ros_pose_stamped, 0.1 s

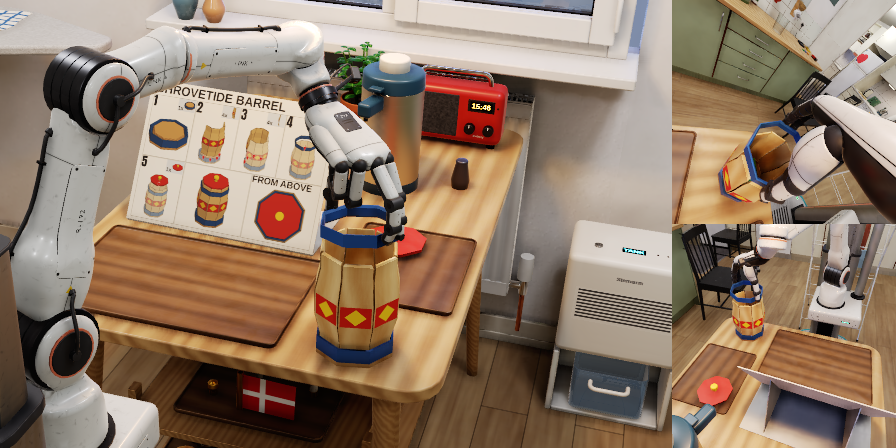R 464 -351 998, -9 -6 -99, -53 -84 10, 126, tips 21 -7 176, 33 140 178, 9 141 178, -14 62 80, -31 59 72. Base. Camera -979 -695 1772, 85 23 -47, 28 -96 4
pose: {position: {x: 0.4642, y: -0.3511, z: 0.9977}, orientation: {x: 0.959, y: -0.279, z: -0.035, w: 0.042}}
gripper: {position: 0.1261}
thumb: {thumb_x: 0.0208, thumb_y: -0.0068, thumb_z: 0.1765}
index: {index_x: 0.0335, index_y: 0.1404, index_z: 0.1780}
middle: {middle_x: 0.0091, middle_y: 0.1407, middle_z: 0.1782}
ring: {ring_x: -0.0141, ring_y: 0.0615, ring_z: 0.0797}
little: {little_x: -0.0310, little_y: 0.0590, little_z: 0.0720}
base: {forward: 0.0000, left: 0.0000, turn_left: 0.000}

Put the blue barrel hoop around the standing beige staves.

pose: {position: {x: 0.4643, y: -0.3510, z: 0.9940}, orientation: {x: 0.958, y: -0.279, z: -0.033, w: 0.047}}
gripper: {position: 0.1114}
thumb: {thumb_x: 0.0213, thumb_y: 0.0134, thumb_z: 0.1795}
index: {index_x: 0.0327, index_y: 0.1295, index_z: 0.1799}
middle: {middle_x: 0.0091, middle_y: 0.1318, middle_z: 0.1784}
ring: {ring_x: -0.0143, ring_y: 0.0619, ring_z: 0.0794}
little: {little_x: -0.0304, little_y: 0.0590, little_z: 0.0720}
base: {forward: -0.0001, left: 0.0000, turn_left: 0.000}
